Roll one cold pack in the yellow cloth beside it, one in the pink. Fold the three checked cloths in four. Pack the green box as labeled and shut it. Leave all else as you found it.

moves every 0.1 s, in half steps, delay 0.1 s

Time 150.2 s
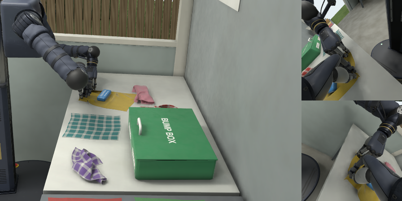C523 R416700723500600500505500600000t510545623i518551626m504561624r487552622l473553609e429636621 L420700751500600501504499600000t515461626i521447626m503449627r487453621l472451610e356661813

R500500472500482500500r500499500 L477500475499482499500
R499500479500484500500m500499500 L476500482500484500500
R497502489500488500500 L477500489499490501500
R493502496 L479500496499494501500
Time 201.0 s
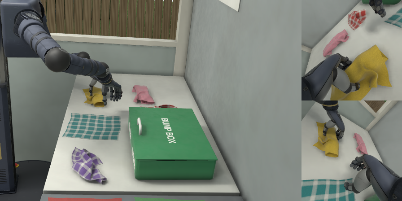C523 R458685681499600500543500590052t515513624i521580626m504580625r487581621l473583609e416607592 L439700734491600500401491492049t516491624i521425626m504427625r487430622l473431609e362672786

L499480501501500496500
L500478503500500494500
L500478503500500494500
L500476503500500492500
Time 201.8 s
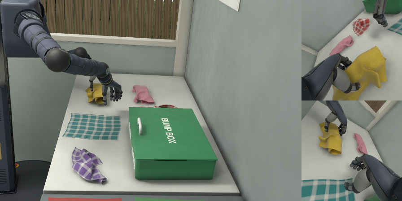C523 R458685681499600500543500590052t515513624i521580626m504580625r487581621l473583609e416607592 L440691735503600500400503491049t516491624i521425626m504427625r487430622l473431609e361671788

L518474516503498472500i500515497e486498520
L524476518503498472500
L527478518501498473500
L527478521501498473500l500501500
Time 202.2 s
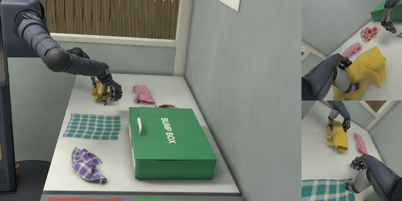C523 R458685681499600500543500590052t515513624i521580626m504580625r487581621l473583609e416607592 L444686738523597503403523490049t516491624i521425626m504427625r487430622l473431609e358670793

L528480523503498472500
L528488520503498472500
L527494518503498472500
L525496517503498472500
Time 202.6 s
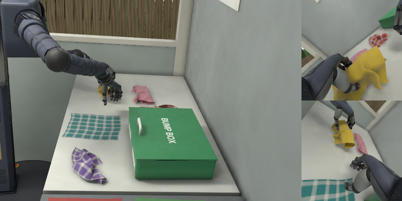C523 R458685681499600500543500590052t515513624i521580626m504580625r487581621l473583609e416607592 L451682743542591505410542490049t516491624i521425626m504427625r487430622l473432609e355670796

L524500516504498473500
L524502513504498473500
L524502513503498472500
L524502513503496472500e493502499
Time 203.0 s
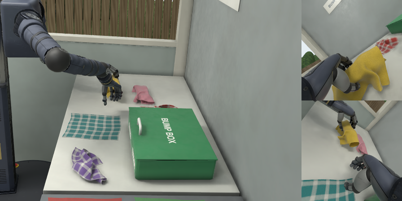C523 R458685681499600500543500590052t515513624i521580626m504580625r487581621l473583609e416607592 L457681746559580508421560490049t516491624i521425626m504427625r487430622l473432609e352670797

L525502514504496473500
L527502513504498473500
L525504511504498473500
L523504511503498475500
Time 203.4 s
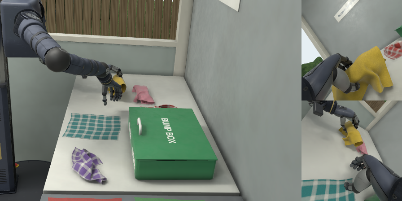C523 R458685681499600500543500590052t515513624i521580626m504580625r487581621l473583609e416607592 L464682749574566511435575490049t516491624i521425626m504427625r487430622l473432609e351670796

L523502511503498477500
L518500510503498480500
L513500504501498487500
L506500503
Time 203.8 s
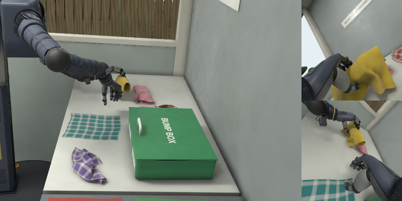C523 R458685681499600500543500590052t515513624i521580626m504580625r487581621l473583609e416607592 L469682752584552514448585492049t516491624i521425626m504427625r487430622l473432609e353671794

L501500501500500497500
hold
hold
hold
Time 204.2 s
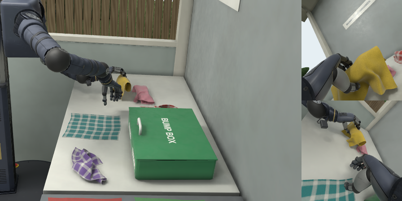C523 R458685681499600500543500590052t515513624i521580626m504580625r487581621l473583609e416607592 L470682752586550514451587491049t516491624i521425626m504427625r487430622l473432609e354671794

hold
hold
Lr501503499
hold
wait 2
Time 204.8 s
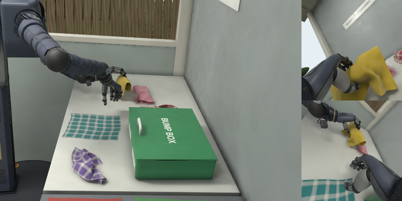C523 R458685681499600500543500590052t515513624i521580626m504580625r487581621l473583609e416607592 L470682752585550514451587491049t516491624i521425626m504427625r488431621l473432609e354671794

hold
Lr500502500
hold
hold
Lr500503499
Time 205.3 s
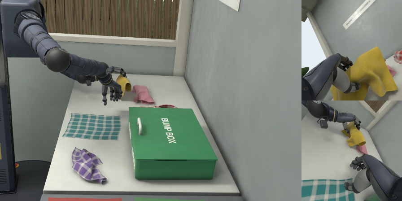C523 R458685681499600500543500590052t515513624i521580626m504580625r487581621l473583609e416607592 L470682752585550514451587491049t516491624i521425626m504428625r488430622l473432609e354671794

hold
hold
Lm500507499
hold
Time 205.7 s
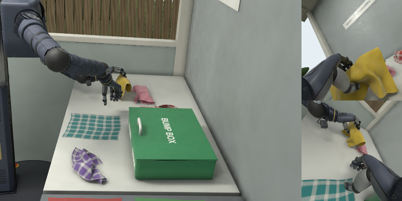C523 R458685681499600500543500590052t515513624i521580626m504580625r487581621l473583609e416607592 L469682752585550514451587491049t516491624i521425626m504428625r488431621l473432609e354671794

hold
Lt501473496i499515497
hold
hold
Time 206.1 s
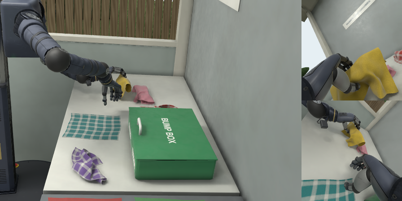C523 R458685681499600500543500590052t515513624i521580626m504580625r487581621l473583609e416607592 L469682752586550514451587491049t515491624i521426626m504428626r488431621l473432609e354671794

Li500515497m500507498r500502500
hold
hold
Lt501472496r500503499l500501500
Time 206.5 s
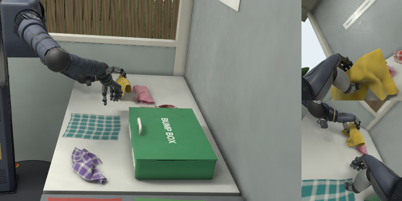C523 R458685681499600500543500590052t515513624i521580626m504580625r487581621l473583609e416607592 L470682752585550514451587491049t515491624i521426626m504428626r487430622l473432609e354671794

Lr500503499
hold
Li499515497
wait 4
L494498500
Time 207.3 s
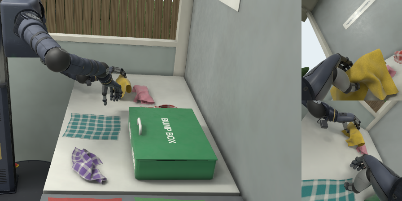C523 R458685681499600500543500590052t515513624i521580626m504580625r487581621l473583609e416607592 L470682752585550514451587491049t515491624i521426626m504428626r487431621l473433609e354671794

L487498499
L482500499
L476502499
L473506499
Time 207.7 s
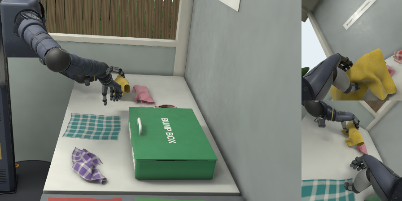C523 R458685681499600500543500590052t515513624i521580626m504580625r487581621l473583609e416607592 L467682752585550514451587491049t515491624i521426626m504428626r487431621l473433609e352671795

L472506497
L475506497
L476510499501500501500
L479514499500500503500
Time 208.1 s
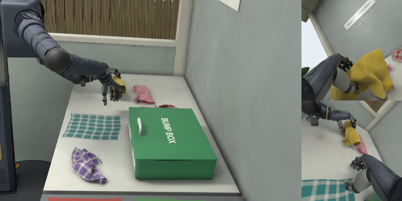C523 R458685681499600500543500590052t515513624i521580626m504580625r487581621l473583609e416607592 L461684751585550514451587491049t515491624i521426626m504428626r487431621l473433609e348671795

L479518499499500504500
L480520497500500506500
L482520499499500507500
L487516499497500511500
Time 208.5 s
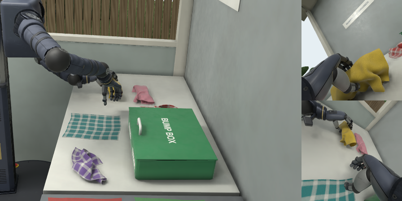C523 R458685681499600500543500590052t515513624i521580626m504580625r487581621l473583609e416607592 L457688751584553514448585491049t515491624i521426626m504428626r487431621l473433609e344671796

L492512500497500517500
L494508500496500521500
L497506500496500524500
L497504500497500525500e506498503
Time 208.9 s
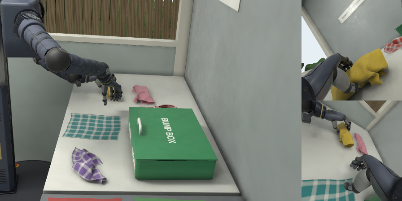C523 R458685681499600500543500590052t515513624i521580626m504580625r487581621l473583609e416607592 L455691751576564513437577489049t515491624i521426626m504428626r487431621l473433609e342671796

L499504501497500525500
L499504501496500524500
L500504500496500524500
L500504500497500525500
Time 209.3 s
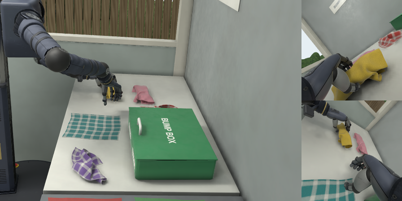C523 R458685681499600500543500590052t515513624i521580626m504580625r487581621l473583609e416607592 L454693751563577510424564487049t515491624i521426626m504428626r487431621l473433609e343671796

L500502500496500527500
L501502501494500525500
L503504500496500524500
L503506500497500525500
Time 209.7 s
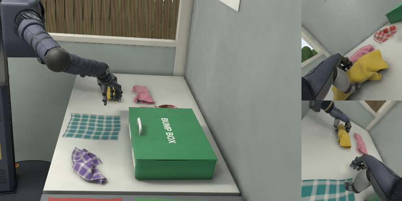C523 R458685681499600500543500590052t515513624i521580626m504580625r487581621l473583609e416607592 L454694751547588508413547485049t515491624i521426626m504428626r487431621l473433609e348670797

L501504501496500527500m501508498
L501504501494498525500
L503506500496498524500e535494501
L503506500497500525500
